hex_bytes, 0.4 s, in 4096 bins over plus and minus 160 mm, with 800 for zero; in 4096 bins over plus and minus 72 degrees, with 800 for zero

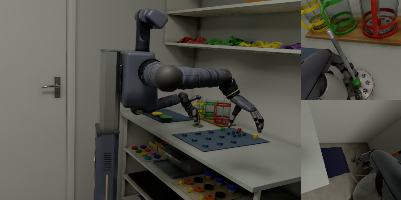R 400 324 1236, 0 100 0, 96 0 -29, 96, tips 15 -12 123, 21 106 124, 4 106 125, -13 107 122, -28 104 102. L 353 534 2111, 33 94 -14, -40 0 -92, 30, tips 15 -24 125, 23 -69 126, 6 -69 125, -10 -41 65, -22 -40 59. Base. Camera 565, 1 19 98, 100 -5 0

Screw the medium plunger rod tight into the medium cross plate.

80080080080080080000080080080080080080080080080080080080080080080080380E7F68AC807626B0180080080080080080080080080080080D80780B80E807800800800
